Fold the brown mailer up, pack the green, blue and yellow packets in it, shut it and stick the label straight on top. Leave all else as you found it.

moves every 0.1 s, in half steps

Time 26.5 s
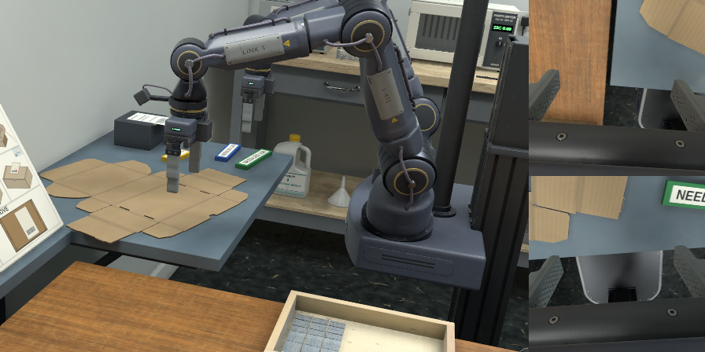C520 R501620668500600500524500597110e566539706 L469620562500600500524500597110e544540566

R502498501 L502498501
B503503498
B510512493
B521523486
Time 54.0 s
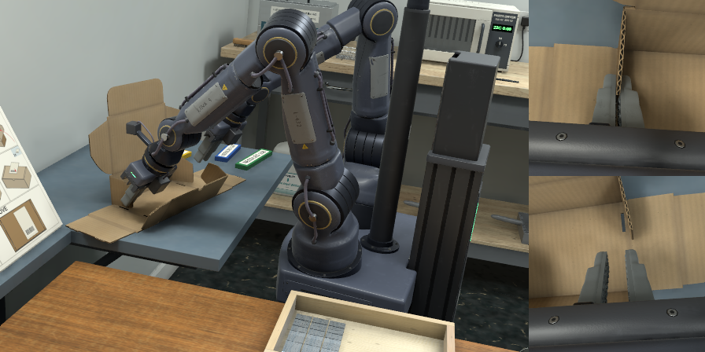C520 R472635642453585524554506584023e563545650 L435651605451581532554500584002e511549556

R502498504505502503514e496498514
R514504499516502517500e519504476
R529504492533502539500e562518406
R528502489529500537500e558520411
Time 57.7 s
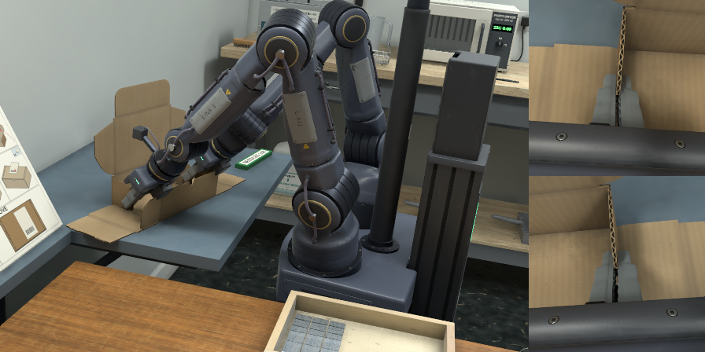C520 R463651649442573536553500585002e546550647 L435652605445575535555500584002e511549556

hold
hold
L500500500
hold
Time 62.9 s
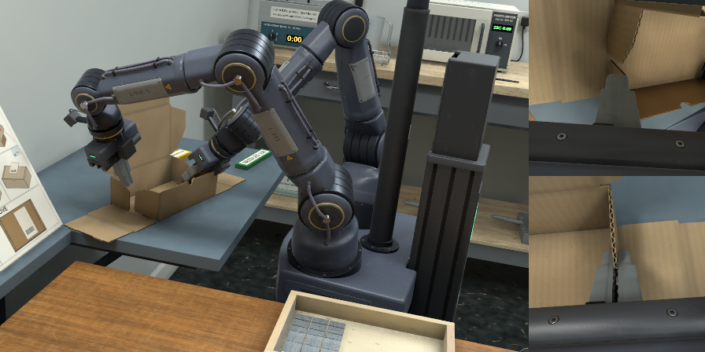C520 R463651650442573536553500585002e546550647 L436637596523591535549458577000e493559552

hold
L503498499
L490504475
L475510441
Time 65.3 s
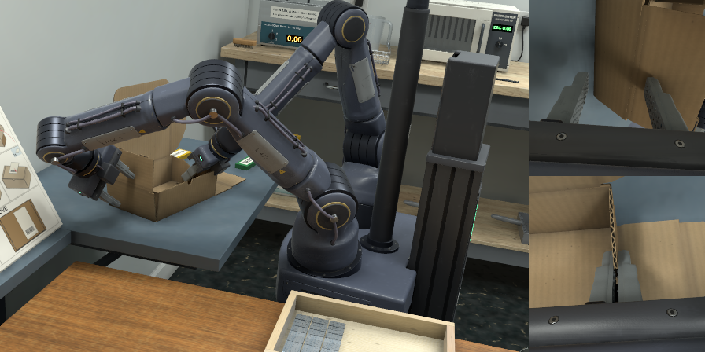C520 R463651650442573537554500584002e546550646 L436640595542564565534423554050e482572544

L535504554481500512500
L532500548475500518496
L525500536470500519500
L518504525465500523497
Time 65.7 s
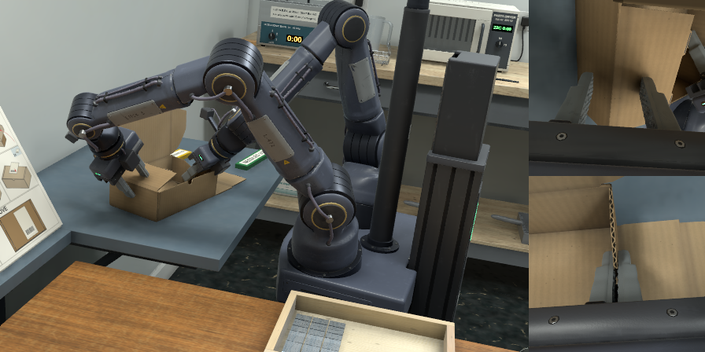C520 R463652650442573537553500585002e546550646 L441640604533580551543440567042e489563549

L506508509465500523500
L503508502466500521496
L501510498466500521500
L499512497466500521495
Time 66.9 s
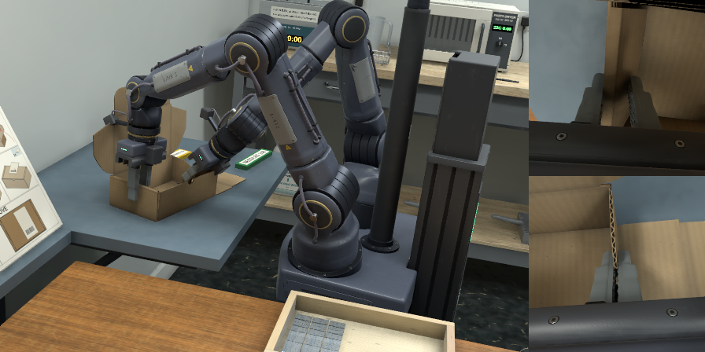C520 R463652650442573537554500584002e546550646 L441648603497600495554506584021e498553563

L499512495516500489490
L497512493520500486490
L497510493523500486491
L495508492523500486492
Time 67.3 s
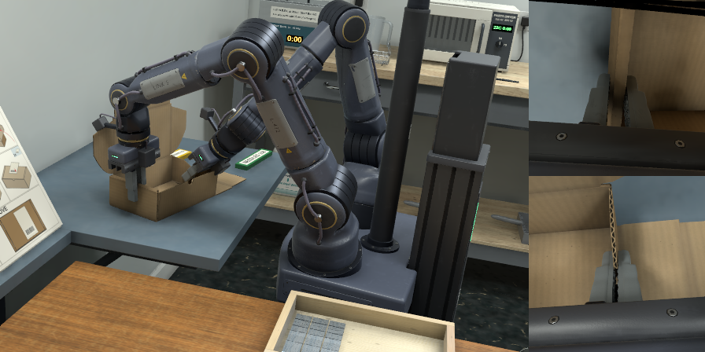C520 R463652650442573537554500584002e546550646 L441648602507599512554486583013e496555559

L497508493515500490493
L497508493507498497493
L498508496504498498493
hold
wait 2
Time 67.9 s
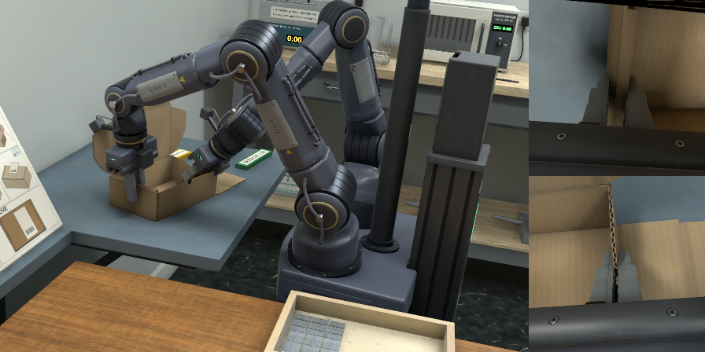C520 R463652650442573537554500584002e546551646 L440648602509599514553484583014e496556558

hold
L499510495493500503500
L499510495482500510500
L499510495475500515500
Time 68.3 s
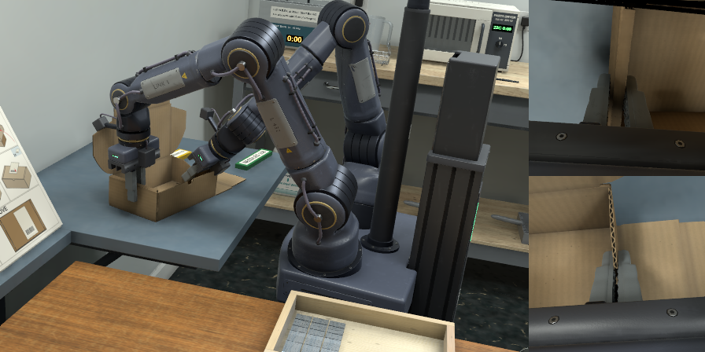C520 R463652650442573537554500584002e546551646 L440648602504600506554493584013e496555559

L499510495467500520500
L499510495463500522500
L499510495465500523495
L501510498482500510494
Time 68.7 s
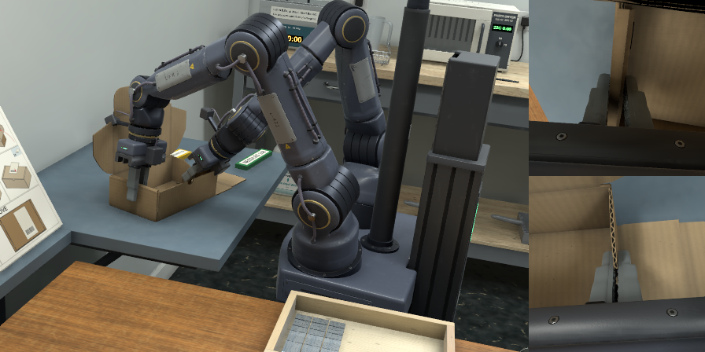C520 R463652650442573537554500584002e546550646 L440648601490599486553517583014e498553565

L503510499505500496493
L503510499517500487493
L503508499520500486494
L501508498510500492495
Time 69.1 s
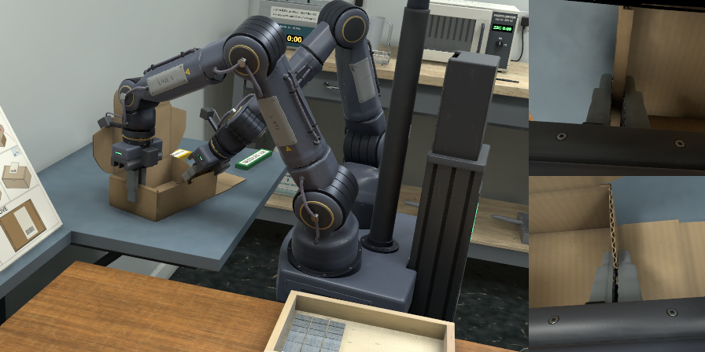C520 R463652650442573537554500584002e546550646 L440648602500600501554500584009e497554562

L501508498501500498495
L501508498498500499495
hold
hold
hold
R500500500500500500500
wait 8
R502500501500500500518
hold
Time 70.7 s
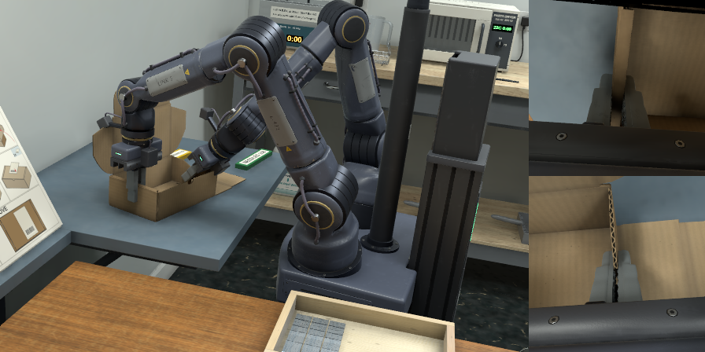C520 R463652650442573537554500584002e546551646 L440648602500600500554500584009e497554562

hold
hold
hold
hold
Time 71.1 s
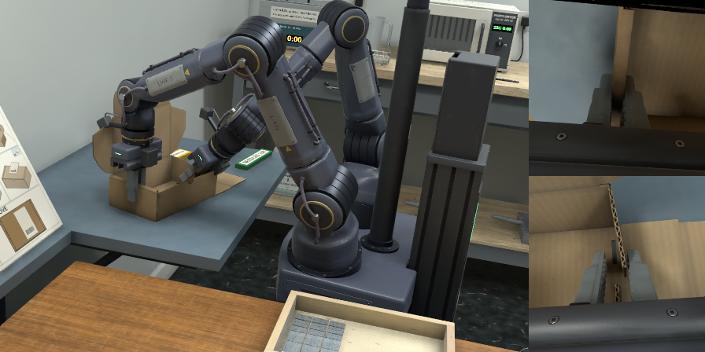C520 R463652650443573537554500584020e546550646 L440648602500600500554500584009e497554561

R511486493499498502506
R531466479
R550442467
R558424463
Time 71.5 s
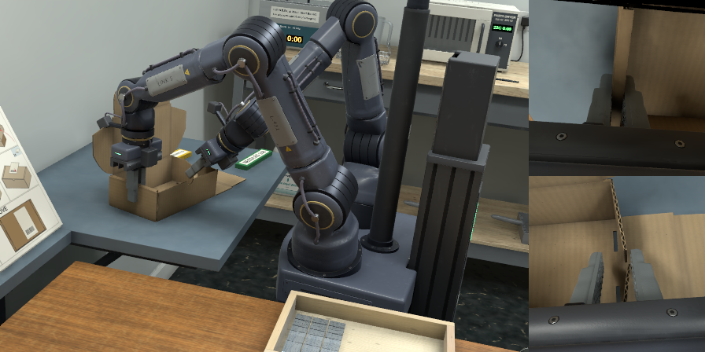C520 R469645646442573536553501585026e553547650 L440648602500600500554500584009e497554562

R551432482489500495493
R536460515467498485500
R524480541452496475486
R518488548446494474500
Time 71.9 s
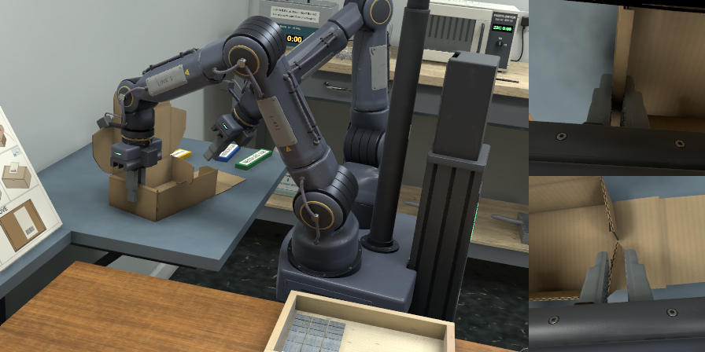C520 R477635647449584519552512584012e563543670 L440648602500600500554500584009e497554561

R517494550446490474496
R515504556446486474500
R513512564445484476493
R517526571449484483500
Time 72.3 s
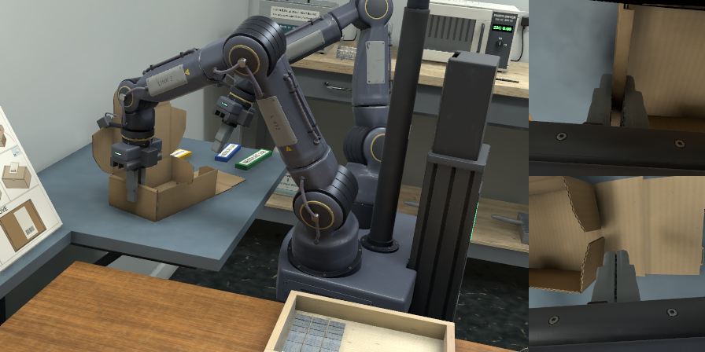C520 R480636659466592480550536579000e566545689 L440648602499600500554500584009e497554561

R525538578454484491500
R544552593463488499500 L502506497502500497500
R559560599473494507500 L500506496506500494500
R548556571486498508500 L500506496510498492500
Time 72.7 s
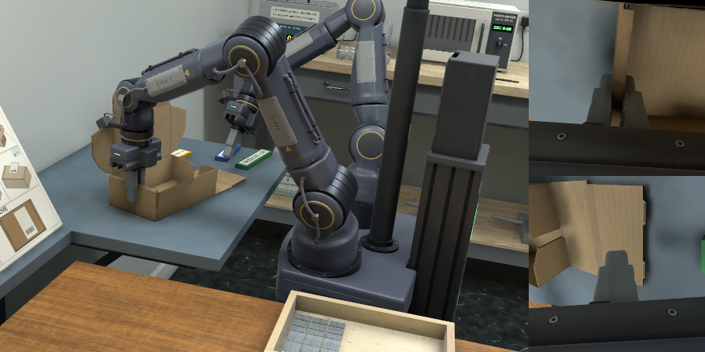C520 R488646678471583452545556570000e566549699 L440648602501600502554498584009e497554561

R523546535 L500506496510498492500
R507534511502500501500
R503524502 L502506497502500497500
R489514479
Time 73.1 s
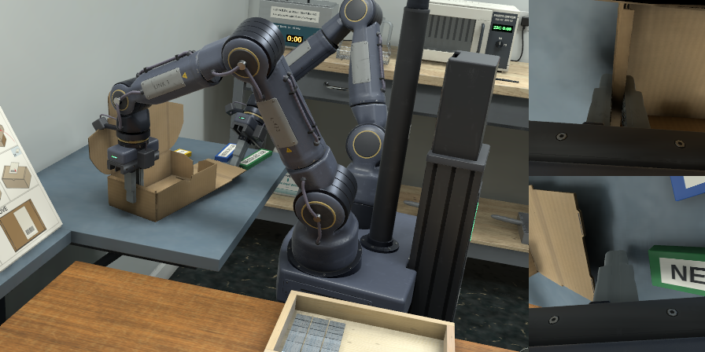C520 R491654682469581451543558569000e564550702 L440648601503600507554492584009e497555560

R475502457500500500513
R475478457496500502500 L503506499493500503500
R484456472491500506528 L503506502487500506500
R487446478488500509500 L506506506488500504500
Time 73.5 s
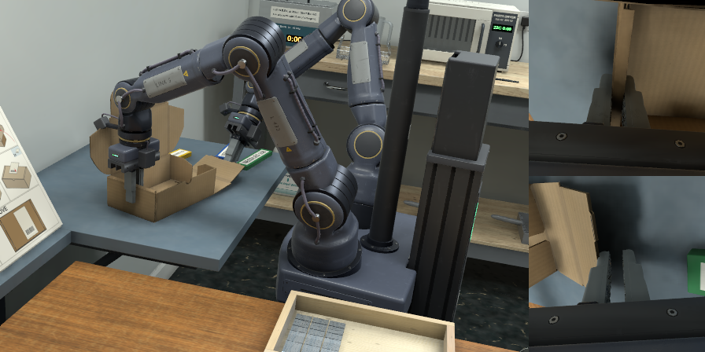C520 R486650675467579449543561567019e563550701 L439648601500600501554499584009e497554561

R487448476485500510527
R484450472484500511500
R480456467484498511520
R474468458484498511500
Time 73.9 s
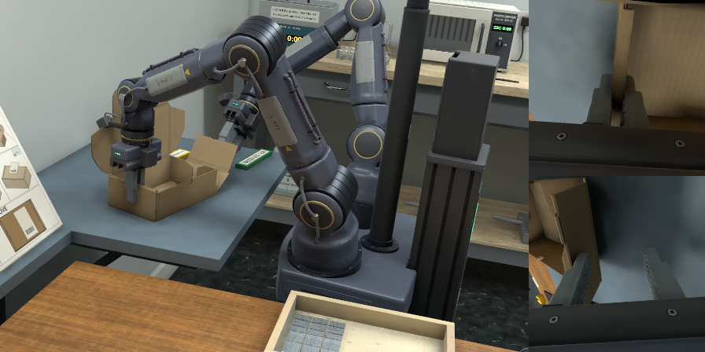C520 R483640669462571440538571560059e566549700 L440648602499600500554501584009e497554562

R468482448482500510500 L504506500
R463500438486500508500
R461514434491500506492
R460514436500500500500
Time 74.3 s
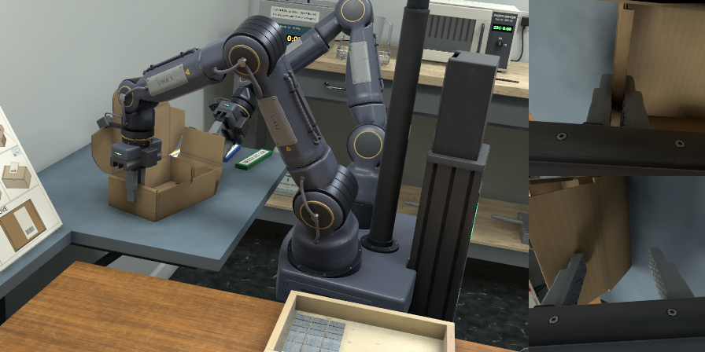C520 R475639657458562434533578553062e558551702 L440648602499600500554501584009e497554562

R465510441511500493488
R468504445521500489500
R472500453525500485496
R480498464530500481500
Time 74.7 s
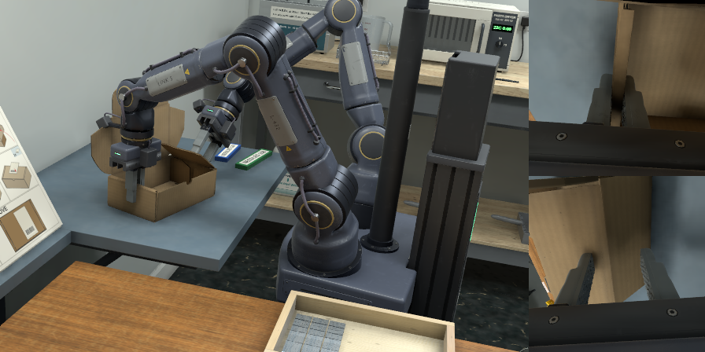C520 R468640646464573442539568562045e551550694 L439648601499600500554501584009e497554562

R490506478534500479497
R496510491535500477500e476490424
R500510500535500477496
R502512504534500479500
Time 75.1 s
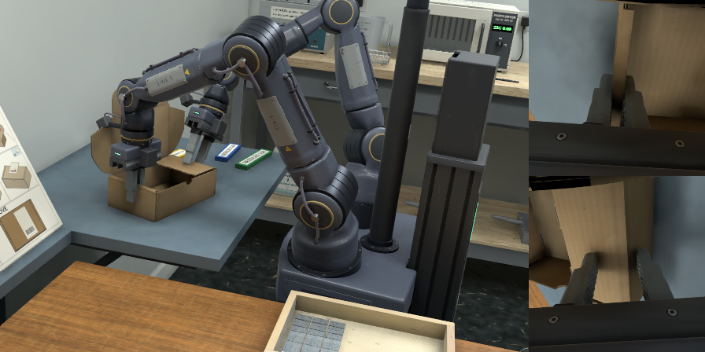C520 R466642643477589462547545576038e546548680 L439648601499600500554501584009e497554562

R503514507533500480496
R505516508534500479500
R505518508534502479496
R505522508534502479500
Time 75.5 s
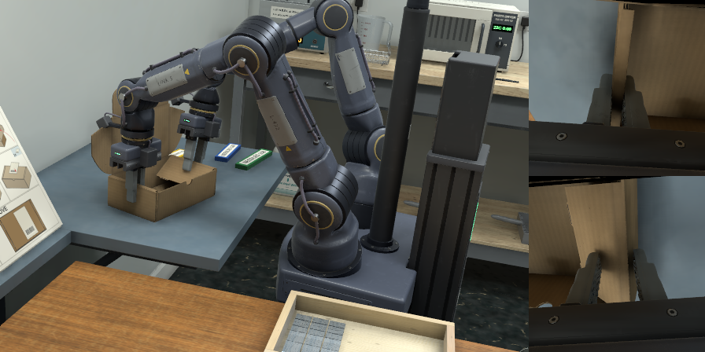C520 R467644643490598484552519583031e540550667 L440648601499600500553501584009e497554562

R505526508533500480495
R506526509533500480500
R505524508528500482490
R506516509512500491486
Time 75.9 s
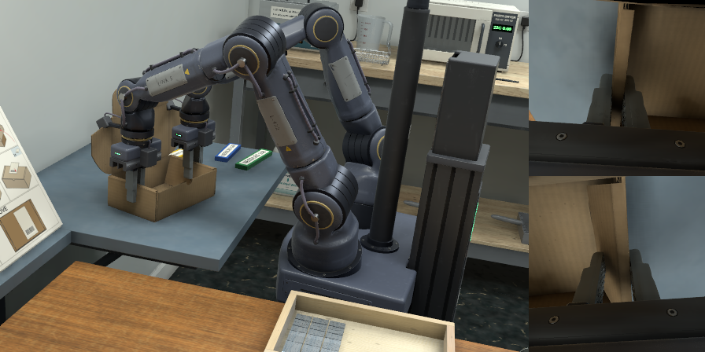C520 R467648645503600506553493584023e534554656 L440648601499600500553501585009e497554562

R504512505493500503490
R505512508482500510490
R506512509478500513490
R506510509477500514492
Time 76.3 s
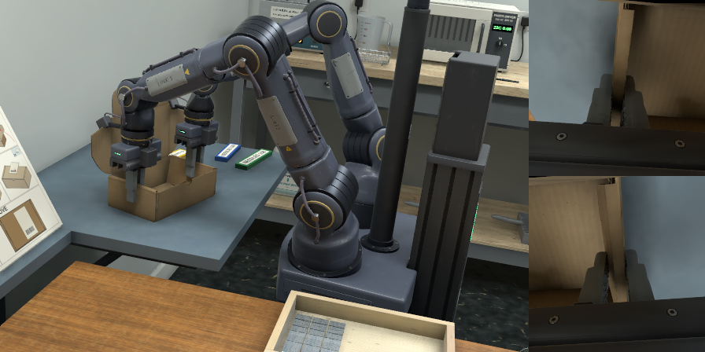C520 R467648645496600494553507584016e537552663 L440648601499600500553501585009e497554562

R506508509478500513492
R506508509486500508493
R506508509493500503493
R505508508497500501493
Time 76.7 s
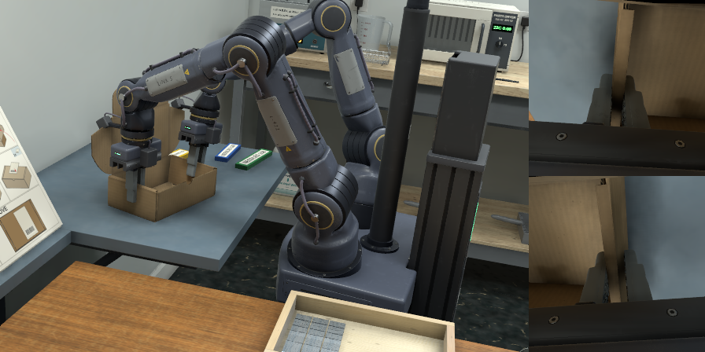C520 R468648645490598485552518583014e540550668 L440648601499600500553501585009e497554562

hold
hold
hold
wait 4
R505510508506500494500
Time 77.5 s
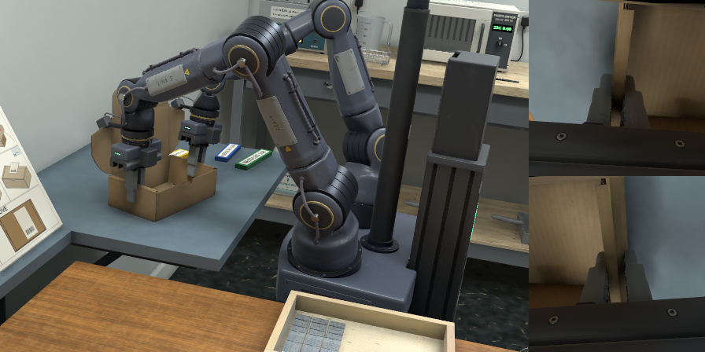C520 R468648645490598485552518583014e540550668 L440648601499600500553501585009e497554562

R505510508518500485500
R505510508528500482500
R505510508534500479500
R506512509537500478500
